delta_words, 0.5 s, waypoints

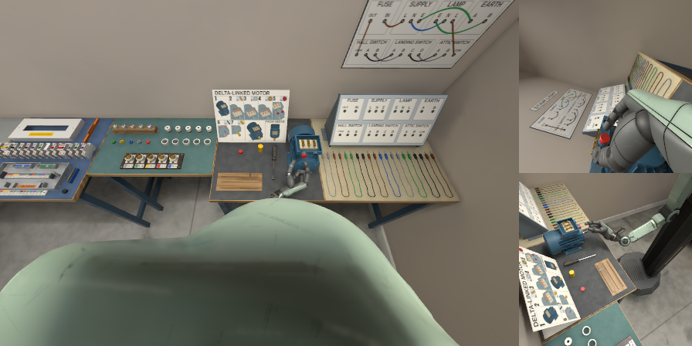R 188 733 452, 12 -36 93, 99 14 -8, 21, tips 20 28 149, 20 84 150, 8 53 89, -13 49 79. Base. Camera 914, 0 88 48, 100 0 0

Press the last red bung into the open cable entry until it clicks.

R left 41 up 2 near 8 tipaway 21 cw 2 tipleft 27 close 1t500500500i500500500m500500500r500500499 B500500500
